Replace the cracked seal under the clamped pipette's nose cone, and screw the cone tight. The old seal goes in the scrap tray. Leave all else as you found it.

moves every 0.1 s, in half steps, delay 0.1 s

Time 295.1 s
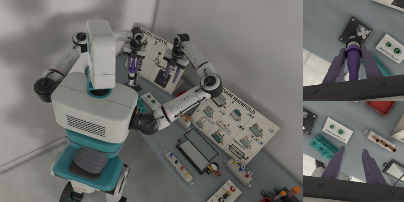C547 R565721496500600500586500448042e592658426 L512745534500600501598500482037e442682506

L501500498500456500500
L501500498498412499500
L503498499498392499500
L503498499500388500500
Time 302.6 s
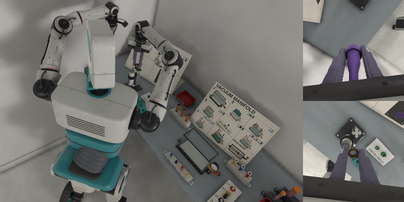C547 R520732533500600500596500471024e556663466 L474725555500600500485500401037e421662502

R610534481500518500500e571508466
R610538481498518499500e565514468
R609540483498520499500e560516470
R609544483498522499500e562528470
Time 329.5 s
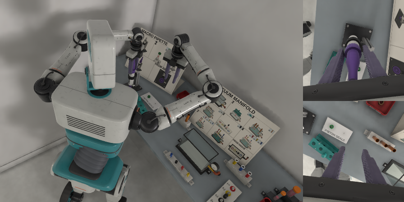C547 R565721496500600500586500449041e598672431 L512745534500600500540500592046e443680505

L500500500500386500500
L500500500500386500500
L500500500500384500500
L500500500500384500500
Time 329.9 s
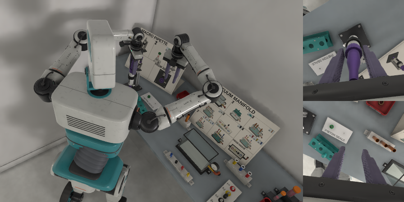C547 R565721496500600500586500449041e598672431 L512745534500600500456500590046e443678504

L500500500500386500500
L500500500500386500500e502482492
L500500500500386500500
L500500500500386500500
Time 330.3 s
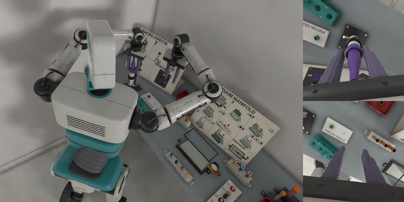C547 R565721496500600500586500449041e598671431 L512745534500600500403500524046e444676503

L500500500502384501500
L500500500502384501500
L500498500500386500500
L500500500500386500500
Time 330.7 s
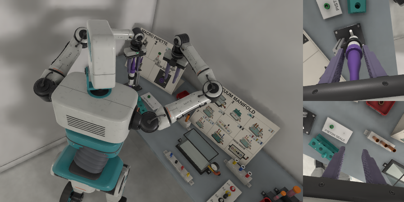C547 R565721496500600500586500449041e598671431 L512745534500600500419500441046e445672501

L500500500500386500500
L500500500500394500460
L500500500500432500460
L500500500500476500460
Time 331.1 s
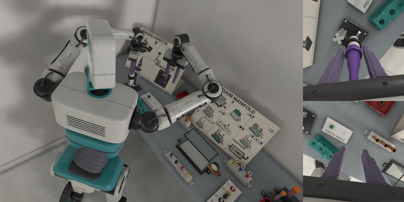C547 R565721496500600500586500449041e598671431 L512745534500600500486500401046e446670500

hold
hold
L500500500500500500490
L500500500500508500490
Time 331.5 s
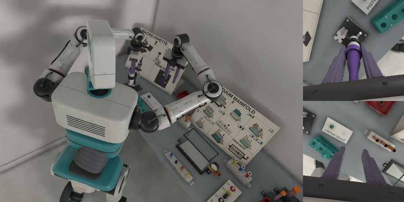C547 R565721496500600500586500449041e598671431 L512745534500600500490500400036e446670500

L500500500500550500490
L500500500500592500500e496506504
L500500500500610500500
L499500502500614500500
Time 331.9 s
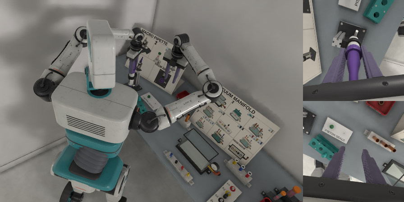C547 R565721496500600500586500449041e598671431 L512745534500600500447500415036e445670500

L499500502500616500500
L501500503500616500500
L501500503500614500500
L501500503500614500500
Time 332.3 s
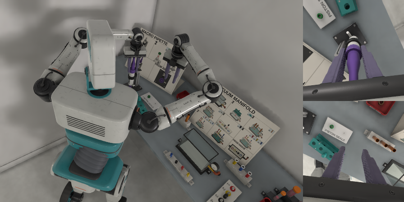C547 R565721496500600500586500449041e598671431 L512745533500600500401500487036e444674502

L503500504500614500500
L503500504500616500500
L503500504500616500500
L505500503500614500500e502508501
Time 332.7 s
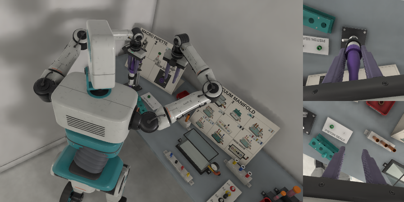C547 R565721496500600500586500449041e598671431 L511745534500600500426500567036e443677504

L505500503500614500500
L505500503500616500500
L506500501500616500500
L506500501500616500500
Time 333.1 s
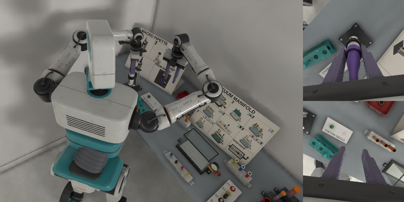C547 R565721496500600500586500449041e598671431 L511745534500600500504500600036e443679505

L506500501500616500500
L505500498500614500500
L505500498500614500500
L505500498500616500500
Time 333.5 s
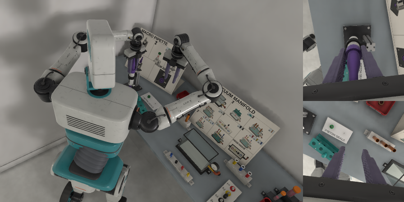C547 R565721496500600500586500449041e598671431 L511746534500600500579500562036e442681506

L504500497500616500500
L504500497500608500500
L504500497500568500500
hold
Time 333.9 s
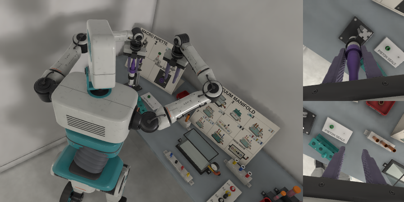C547 R565721496500600500586500449041e598671431 L512746534500600500599500486036e442684506

hold
hold
L502500496500500500514
L502500496500500500509
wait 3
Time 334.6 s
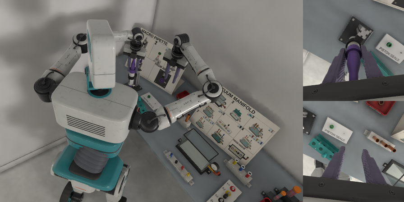C547 R565721496500600500586500449041e598671431 L512746534500600500598500481038e442684506

hold
L500500500500474500500e504490497
L500500500500428500500
L500498500500396500500
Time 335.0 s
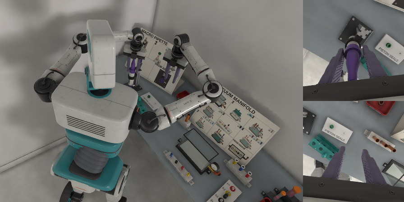C547 R565721496500600500586500449041e598672431 L512746534500600500599500489045e443683506

L500500500500386500500
L500500500500384500500
L500500500500384500500
L500500500501386498500
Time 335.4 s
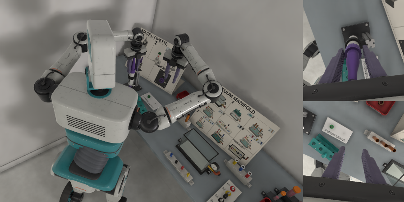C547 R565721496500600500586500449041e598672431 L512746534499600500575500566045e443681505

L500500500501386498500
L500500500500384500500
L500500500500384500500e504482493
L502500501500386500500
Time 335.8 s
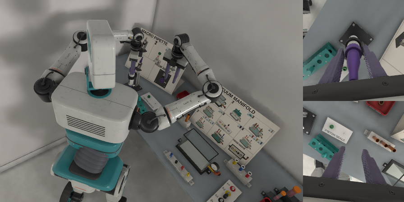C547 R565721496500600500586500449041e598672431 L512746534500600500498500600045e443680505

L500498500500386500500
L500500500500386500500
L500500500501386498500
L500500500501384498500
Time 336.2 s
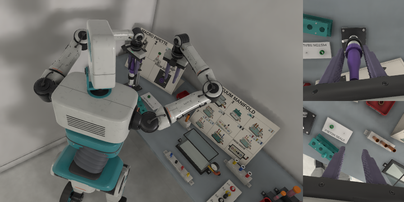C547 R565721496500600500586500449041e598671431 L512746534500600500422500563045e444677503

L500500500500384500500
L500500500500386500500
L500500500500386500500
L500500500500386500500
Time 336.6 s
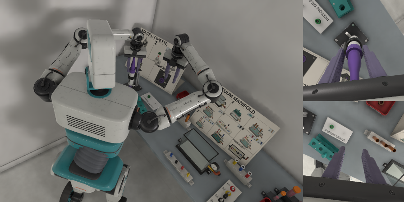C547 R565721496500600500586500449041e598671431 L512746534500600500402500481045e444674502

L500500500500386500500e508482488
L500500500500384500500
L500500500500384500500
L500498500500412500460
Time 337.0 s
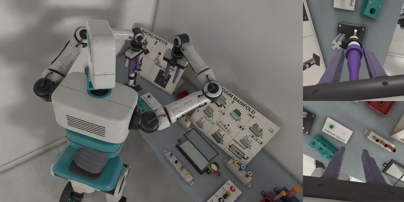C547 R565721496500600500586500449041e598672431 L512746534500600500452500412045e445671500

L500500500500458500460
L500500500500490500460
L498500499500500500461
hold
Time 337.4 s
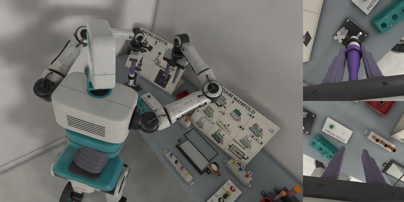C547 R565721496500600500586500449041e598672431 L512745534500600500491500400036e446669499

hold
L500500500500526500500
L500500500500568500500
L500500500500596500500
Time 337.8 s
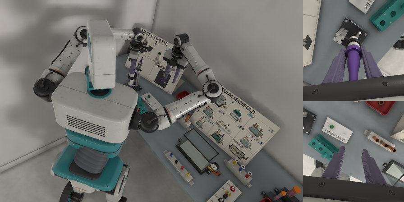C547 R565721496500600500586500449041e598672431 L512745534500600500476500403036e446670500

L499500502500606500500
L499500502500606500500
L499500502500606500500
L501500503500606500500
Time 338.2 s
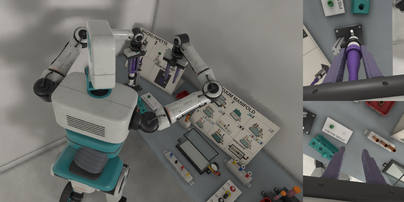C547 R565721496500600500586500449041e598672431 L512746533500600500414500449036e444673502

L501500503500606500500
L503500504500606500500
L503500504500606500500e504506502
L503500504500606500500
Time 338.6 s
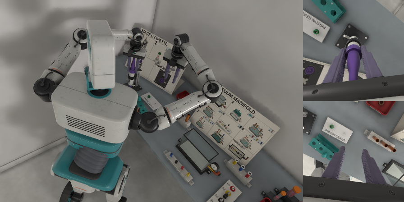C547 R565721496500600500586500449041e598672431 L512746533500600500404500527036e443676503

L503500504502608501500
L505500503502608501500
L505500503500606500500
L505500503500606500500
